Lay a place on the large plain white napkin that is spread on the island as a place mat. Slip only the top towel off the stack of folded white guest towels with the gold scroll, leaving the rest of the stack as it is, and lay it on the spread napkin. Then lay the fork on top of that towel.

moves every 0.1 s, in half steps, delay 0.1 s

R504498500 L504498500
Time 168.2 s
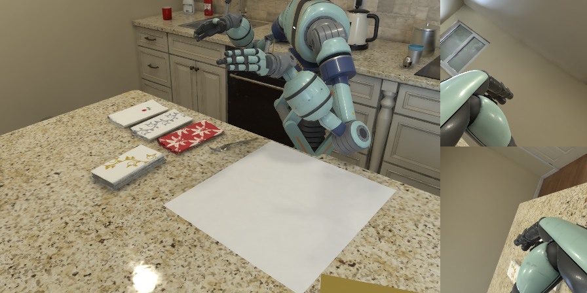C529 R486586640504493400404528494096t515488623i521606624m504606625r487607622e544635744 L500572497402498480481540590096t515512623i521394624m504394625r487393622e602642516

L492496499502500496500t500497501i500503501m500504500r500504500
L473492498502502490500t500493501i500507501m500507500r500507500
L451490498500504483500t500490501i500510501m500510500r500510500e444446447
L438488499502506475500t500489500i500510500m500511500r500510500e438424436
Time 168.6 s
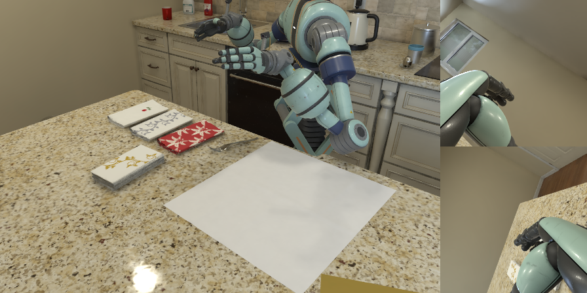C529 R486586640504493400404528494096t515488623i521606624m504606625r487607622e544635744 L496572497402503481484540590092t515507624i521400626m504399625r487399622e599640513

L434486497502506468500t500490500i500510500m500511500r500511500e433406432
L438484499501506466500t500490500i500510500m500511500r500511500e437396438
L438484499499506465500i500503500m500502500r500506500
L438482499497506464500t501482499i500509500m500505500r500504500e444380451
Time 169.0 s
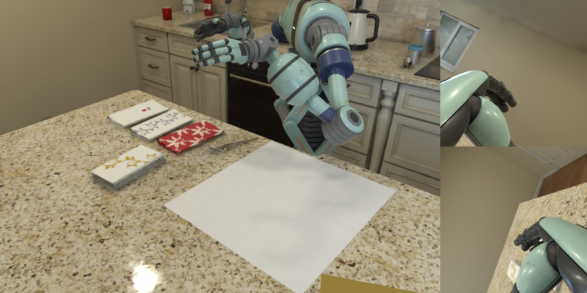C529 R486586640504493400404528494096t515488623i521606624m504606625r487607622e544635744 L481570497404525485497542591066t515494624i521413626m504413625r488413622e589624501

L442488494497504471500t500498500i500501500m500502500e447394466
L447490493498502478500t500494500i500504500m500504500e436434487
L460494497498502484500t499506500i500498500m500501500
L483494500i500499500
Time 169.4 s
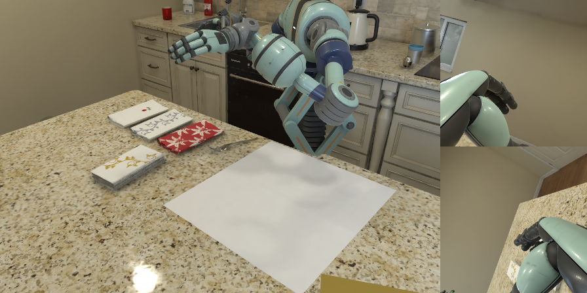C529 R486586640504493400404528494096t515488623i521606624m504606625r487607622e544635744 L467568497411544486508544590055t515486624i521417626m504416625r488415622e577603493

L500498500t500505500
hold
hold
hold
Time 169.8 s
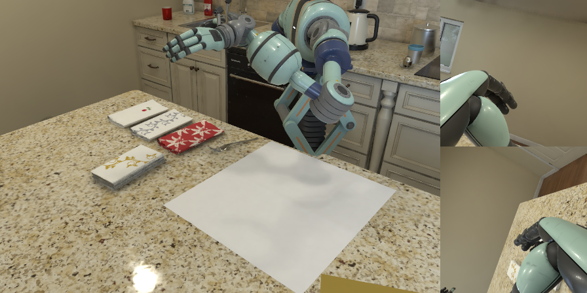C529 R486586640504493400404528494096t515488623i521606624m504606625r487607622e544635744 L467568497412545486509544589060t515491624i521416626m504416625r488415622e576602494

hold
L508502497
L510500496
hold
hold
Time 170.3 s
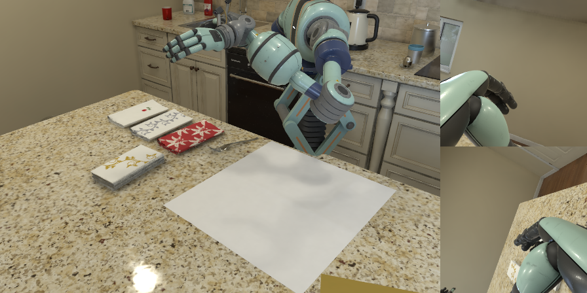C529 R486586640504493400404528494096t515488623i521606624m504606625r487607622e544635744 L467568497412545487509544589060t515491624i521416626m504416625r488415622e577602493

hold
hold
L505504498501500498500
L503510499502500496500
L496520500500500494500e470514510
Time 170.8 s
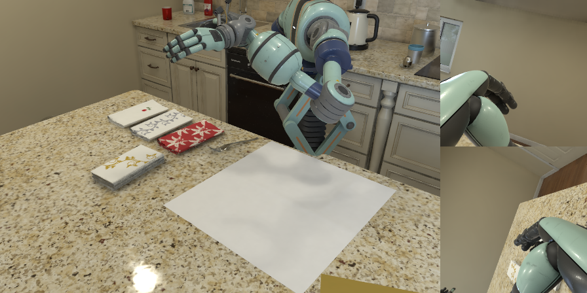C529 R486586640504493400404528494096t515488623i521606624m504606625r487607622e544635744 L467569497412546487509544589060t515491624i521416626m504416625r488415622e577602493

L488532504499500491500e465516512
L482540508499502487500e460516514
L477550510499502482500e455520516
L472558515498502480500e449520518
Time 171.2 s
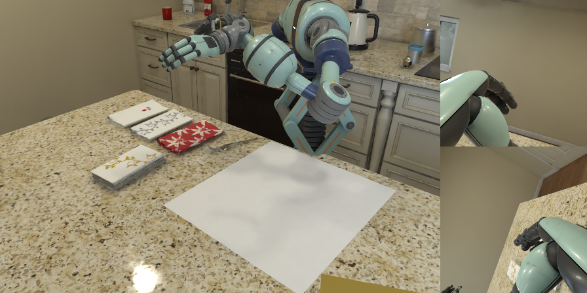C529 R486586640504493400404528494096t515488623i521606624m504606625r487607622e544635744 L463576499416552487514544589060t515491624i521416626m504416625r488415622e574603494

L468566520496502477500e444522521
L467570523495504476500e441520523
L467572528492504473500e441518523
L468574532490504470500e438512525
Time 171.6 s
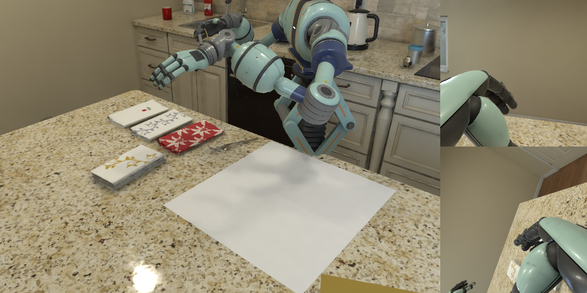C529 R486586640504493400404528494096t515488623i521606624m504606625r487607622e544635744 L455590503426565487523544587060t515491624i521416626m504416625r488415622e568604496

L469574535489504469500e435510528
L470572536486506471500e436510530
L472568536484506470500e439504529
L475566535482506469500e439498529
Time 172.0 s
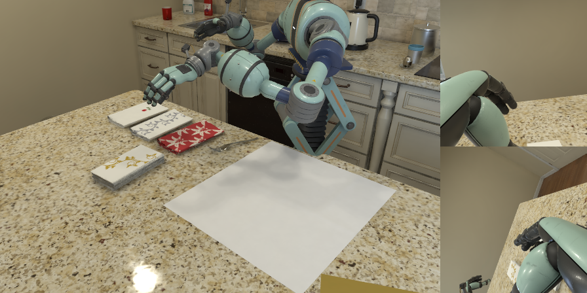C529 R486586640504493400404528494096t515488623i521606624m504606625r487607622e544635744 L448609511443580481537546581060t515491624i521416626m504416625r488415622e557604500

L481558531480506470500e440496530
L484552528479506472500e442496531
L487544523478504474500e445490529
L491538518477504476500e447488528
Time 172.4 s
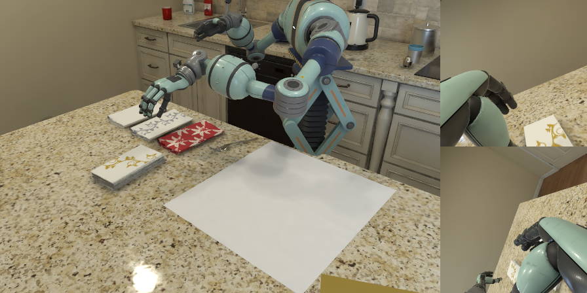C529 R486586640504493400404528494096t515488623i521606624m504606625r487607622e544635744 L445619516458586471549548573060t515491624i521416626m504416625r488415622e551603503

L492530514479504478500e452488528
L494524509480504481500e457488526
L495516507481502484500e459490527
L499514502484500487500e464492524
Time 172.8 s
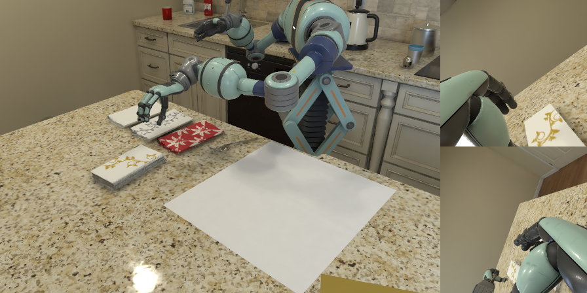C529 R486586640504493400404528494096t515488623i521606624m504606625r487607622e544635744 L443626518470586458558551563060t515491624i521416626m504416625r488415622e544599506

L499508502487500490500e469496522
L500504500490502494500e473496519
L502504501493502495500
L504500500497500497500
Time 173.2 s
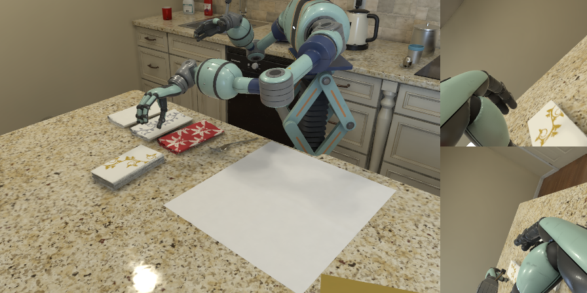C529 R486586640504493400404528494096t515488623i521606624m504606625r487607622e544635744 L442628518476583450562553558060t515491624i521416626m504416625r488415622e541597508

hold
hold
hold
hold
hold
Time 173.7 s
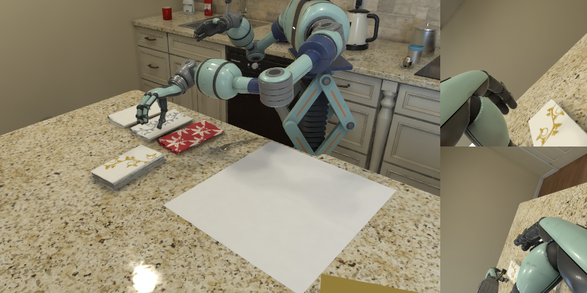C529 R486586640504493400404528494096t515488623i521606624m504606625r487607622e543635744 L442628518477583450562553558060t515491624i521416626m504416625r488415622e540596508

hold
hold
R504504502 L502502501
R504516502e494516493 L502514501e483520515
R503532499e492534493 L504530502e483536515
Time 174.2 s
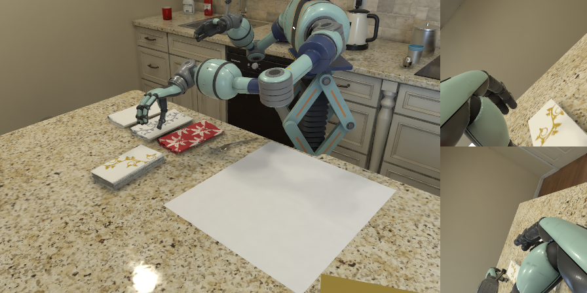C529 R486587640504493400404528494096t515488623i521606624m504606625r487607622e544635744 L442628518477583450562553558060t515491624i521416626m504416625r488415622e540596508

R503540499e488544493 L504540502e484548513
R503532499e488536493 L502532501e484542513
R502516501e490520494 L503516499e484526513
hold
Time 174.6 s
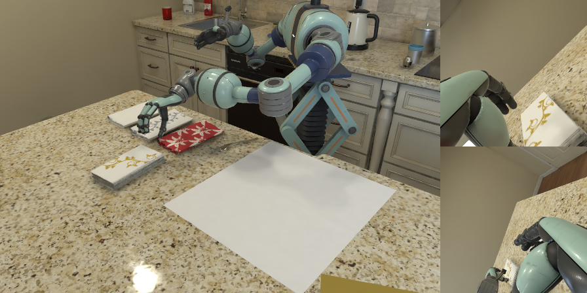C529 R486595640504493400404528494096t515488623i521606624m504606625r487607622e544643744 L442636518477583450562553558060t515491624i521416626m504416625r488415622e540605508

hold
hold
hold
L489498485498502504500
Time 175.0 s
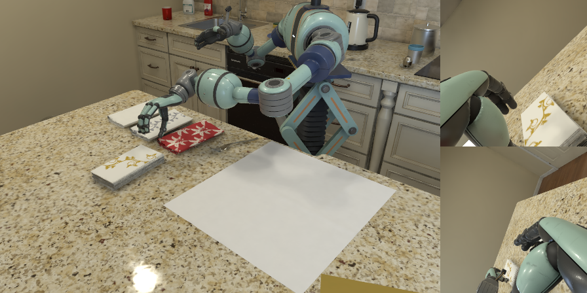C529 R486594640504493400404528494096t515488623i521606624m504606625r487607622e544643744 L442636518476583450562553558060t515491624i521416626m504416625r488415622e540604508

L475496471499504508500
L463494453497506514500
L458494444497508518500
L450494437495510522500
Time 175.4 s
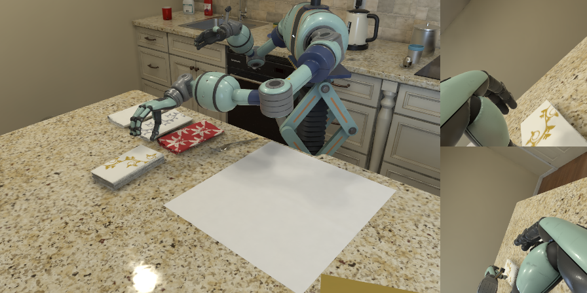C529 R486594640504493400404528494096t515488623i521606624m504606625r487607622e544643744 L436635511469580449560558555060t515491624i521416626m504416625r488415622e541604508

L448494436494514526500
L446494435494514526500
L449494434495514524500e472508521
R504498500 L452496442494510519500
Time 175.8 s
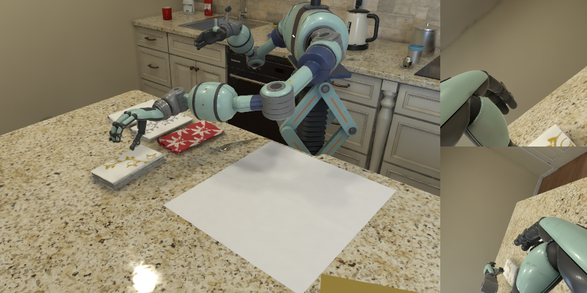C529 R486594640504493400404528494096t515488623i521606624m504606625r487607622e544643744 L423634498452572450554569548060t515491624i521416626m504416625r488415622e542606507

L458500449497508514500
L465508458
L475514466
L484520476499500502500
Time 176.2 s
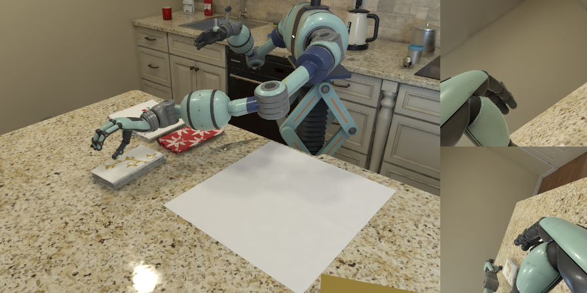C529 R486594640504493400404528494096t515488623i521606624m504606625r487607622e544643744 L414635487445568451551574545060t515491624i521416626m504416625r488415622e538607510

L493522486
L499522493
L503518499
L506516500
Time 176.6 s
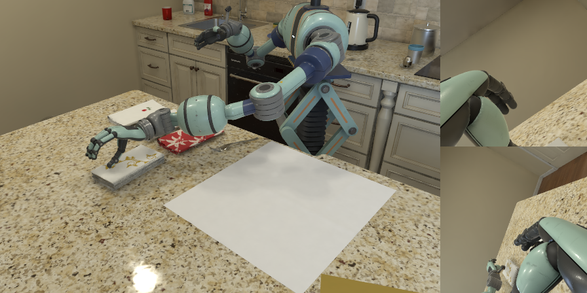C529 R486594640504493400404528494096t515488623i521606624m504606625r487607622e544643744 L411640484445567451550574544060t515491624i521416626m504416625r488415622e535609514

L506512502
L506508502
L506504502
hold
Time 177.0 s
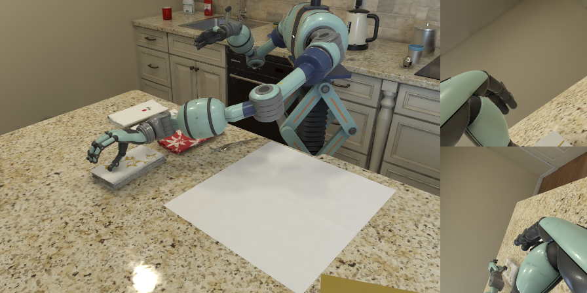C529 R486594640504493400404528494096t515488623i521606624m504606625r487607622e544643744 L411643484445567451550574545058t515489624i521416626m504416625r488415622e535611515

hold
Lt499503500
Lt499504500
hold
L504496502t499505500
L503486499
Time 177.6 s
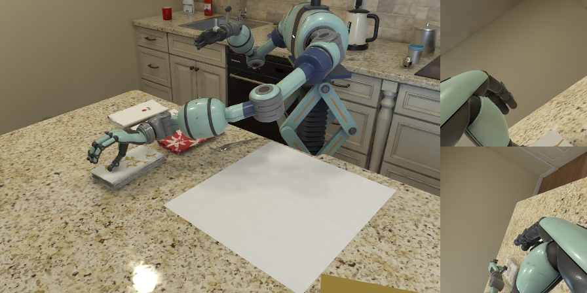C529 R486594640504493400404528494096t515488623i521606624m504606625r487607622e544643744 L411643484445567451550574545058t515489624i521416626m504416625r488415622e535611515

L502478496t500505500
L494474487t500502500
L488478476t500499500
L481488466t500498500
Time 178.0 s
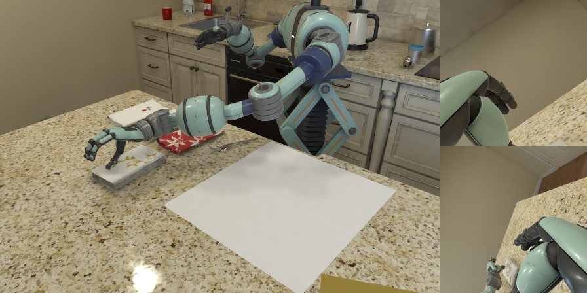C529 R486594640504493400404528494096t515488623i521606624m504606625r487607622e544643744 L410639482445567451550574544062t515493624i521416626m504416625r488415622e534610515

L482500465
L491510479
L503516493
L510516502
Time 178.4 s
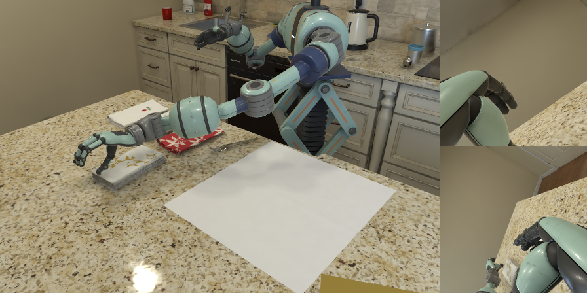C529 R486595640504493400404528494096t515488623i521606624m504606625r487607622e544643744 L405640476445567451550574544061t515491624i521416626m504416625r488415622e528610521

L513510505
hold
L513498510
L516498513
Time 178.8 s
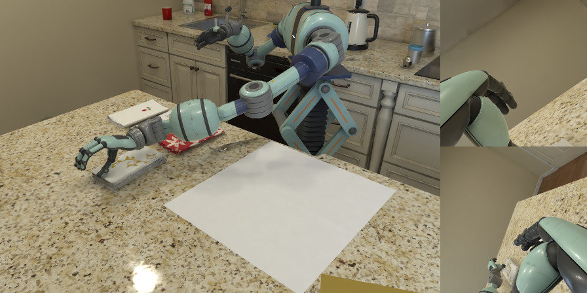C529 R486594640504493400404528494096t515488623i521606624m504606625r487607622e544643744 L405643476445567451550574544059t515490624i521416626m504416625r488415622e528611522

L518498518
L521498522t501502500
L523498524
L523498524e493500508
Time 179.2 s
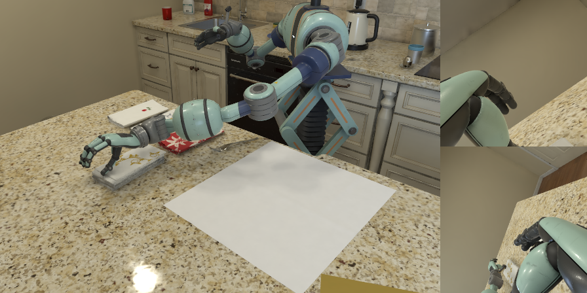C529 R486594640504493400404528494096t515488623i521606624m504606625r487607622e544643744 L408643480445567451550574545059t515489624i521416626m504416625r488415622e531611519

L521498524t500503500
L518496520
L517498518
Lt500503500
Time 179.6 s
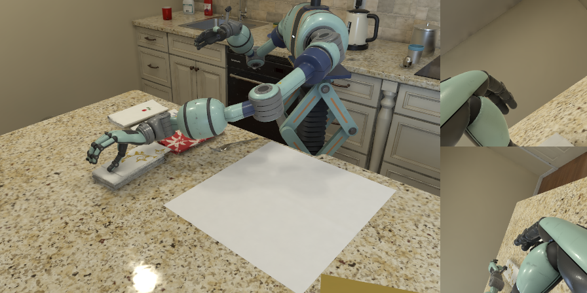C529 R486594640504493400404528494096t515488623i521606624m504606625r487607622e544643744 L411643484445567451550574544059t515490624i521416626m504416625r488415622e534611515

L506494502
L501482498
L502468501
L513452512t500499500
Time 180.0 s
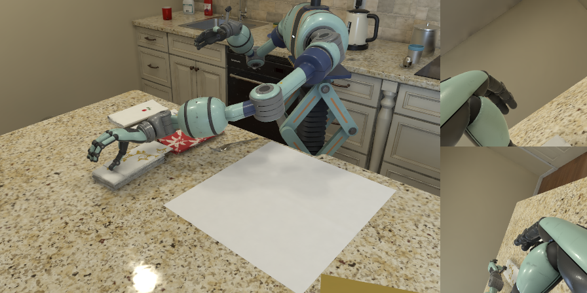C529 R486594640504493400404528494096t515488623i521606624m504606625r487607622e544643744 L411640485445567451550574544062t515493624i521416626m504416625r488415622e535610514

L525446528
L542454550503496499500t500498500
L554470569504494495500
L560488581507490492500e497494501
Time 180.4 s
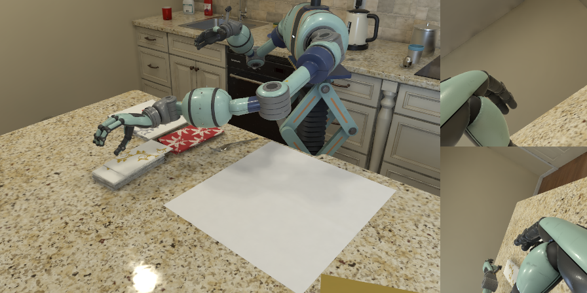C529 R486594640504493400404528494096t515488623i521606624m504606625r487607622e544643744 L419631494446568450550573547060t515491624i521416626m504416625r488415622e541607508

L561496583511486489500
L562496581513484488500
L561498583512484487500
L562498581511484489500
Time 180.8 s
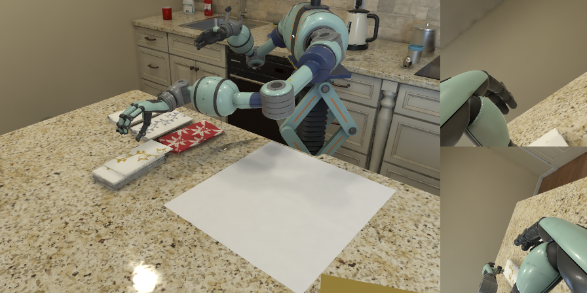C529 R486594640504493400404528494096t515488623i521606624m504606625r487607622e544643744 L432631511457576451550565557060t515491624i521416626m504416625r488415622e541606508

L558502575510486491500
L552506569509490493500e474506522
L544512561506494496500
L535522547503496497500
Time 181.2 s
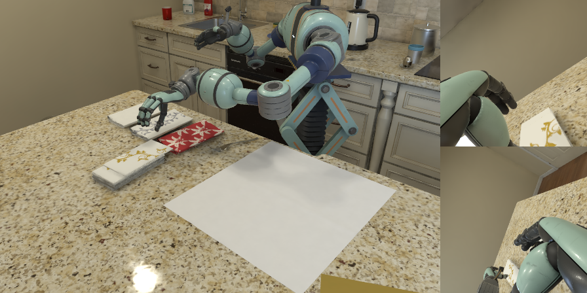C529 R486594640504493400404528494096t515488623i521606624m504606625r487607622e544643744 L442632523463580453549560564060t515491624i521416626m504416625r488415622e540606509

L526528532
L514516514
L507506505
hold
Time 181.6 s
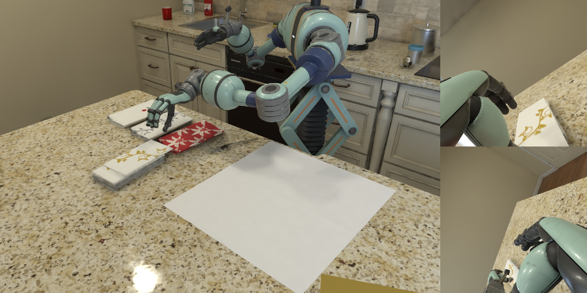C529 R486594640504493400404528494096t515488623i521606624m504606625r487607622e544643744 L446636529465581453548559565060t515491624i521416626m504416625r488415622e539609510

hold
L495516496509500493500
L491534490518500488500
L490542487519500486500
L494540487516500487500
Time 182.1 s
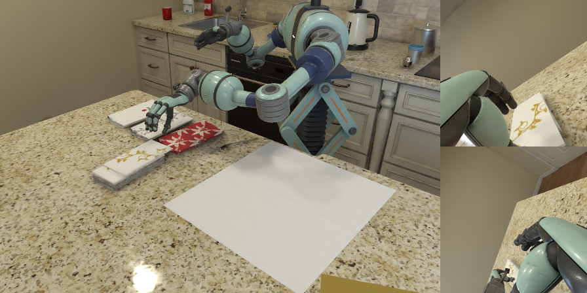C529 R486594640504493400404528494096t515488623i521606624m504606625r487607622e544643744 L445640528469585458551552568060t515491624i521416626m504416625r488415622e539610511

L496534490512500492500
L497526492508500497500
L497520492
L497518490
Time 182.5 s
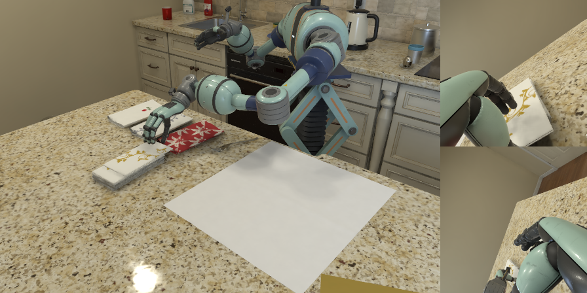C529 R486594640504493400404528494096t515488623i521606624m504606625r487607622e544643744 L443648526475591466554542573060t515491624i521416626m504416625r488415622e539612511

L496514488
L494510487e483502515
L494506489494500504500
L496502490485500509500
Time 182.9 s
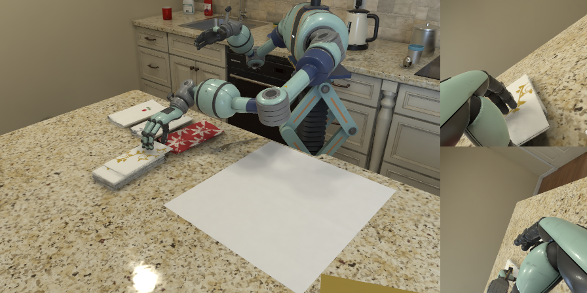C529 R486594640504493400404528494096t515488623i521606624m504606625r487607622e544643744 L442651524475591466554542573060t515491624i521416626m504416625r488415622e539612511

L499502493478500517500
L500498494472500521500
L500500496470500520500
L500500496473500519500
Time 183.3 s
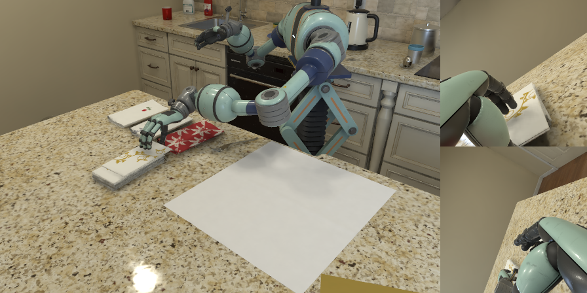C529 R487594641504493400404528494096t515488623i521606624m504606625r487607622e544643744 L440651522464580452548560564059t515490624i521416626m504416625r488415622e539615512

L501500498475500518500
L501500498481500514500t499502500
L503500499488500508500t499503500
hold
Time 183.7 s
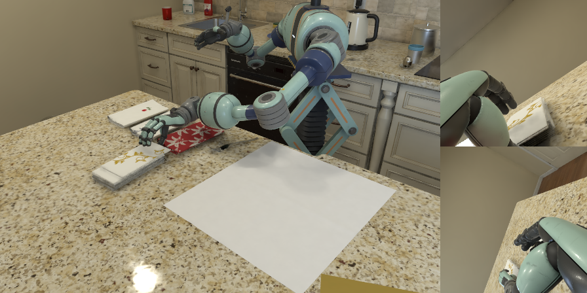C529 R486594640504493400404528494096t515488623i521606624m504606625r487607622e544643744 L439650521456569442541573555058t515489624i521416626m504416625r488415622e538617514

Lt500504500
hold
L503502499t500499500i500501500m500502500r500502500
Lt500496500i500504500m500505500r500505500
L504504502t500495500m500505500r500505500
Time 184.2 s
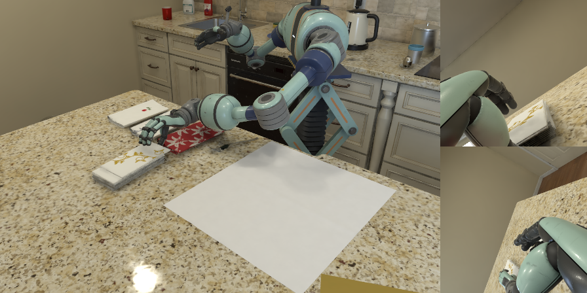C529 R486594640504493400404528494096t515488623i521606624m504606625r487607622e544643744 L439650521455567440540574554057t515489624i521416626m504417625r488416622e538617514

L506502502t500496500i500505500m500505500r500505500
L506500502t500496500i500505500m500505500r500505500
L506500502t500497500i500505500m500505500r500505500
L505500504t500496500i500506500m500505500r500505500
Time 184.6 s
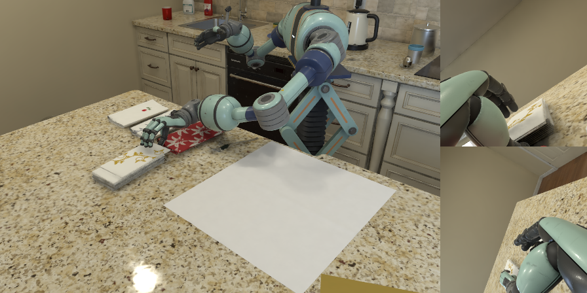C529 R486594640504493400404528494096t515488623i521606624m504606625r487607622e544643744 L439651521455567440540574553045t515483624i521422626m504424625r488423622e538618514

L507500505t500497500i500506500m500505500r500505500
L505500504t500496500i500506500m500505500r500505500
L506500502t500496500i500506500m500505500r500505500
L505500504t500496500i500506500m500505500r500505500
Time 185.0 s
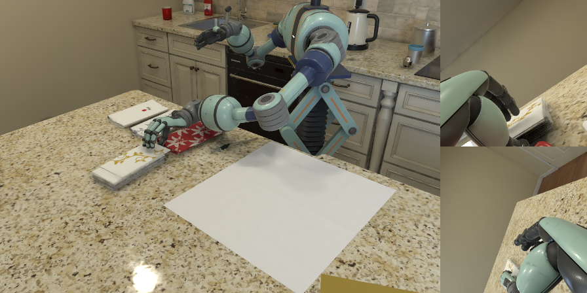C529 R486594640504493400404528494096t515488623i521606624m504606625r487607622e544643744 L440651522455567440540574553034t515479624i521430626m504430625r488429622e538618514

Lt500496500i500506500m500505500r500505500
L504496502t500496500i500506500m500505500r500505500
L503486499t500496500i500506500m500505500r500505500e485494511
L501476498t499496500i500506500m500505500r500505500
